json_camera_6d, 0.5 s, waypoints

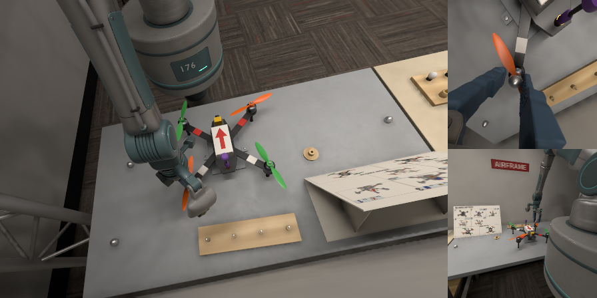R -101 98 606, 12 45 88, 71 58 -39, 31. Base. Camera 684, -12 -45 -89
{"arm": {"position": [-0.101, 0.098, 0.606], "rotation": [0.692, -0.677, 0.248, 0.711, 0.582, -0.394], "gripper": 0.031}, "base": [0.000, 0.000, 0.000]}

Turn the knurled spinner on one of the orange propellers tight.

{"arm": {"position": [-0.098, 0.085, 0.612], "rotation": [-0.402, -0.795, 0.454, 0.908, -0.410, 0.086], "gripper": 0.031}, "base": [0.000, 0.000, 0.000]}
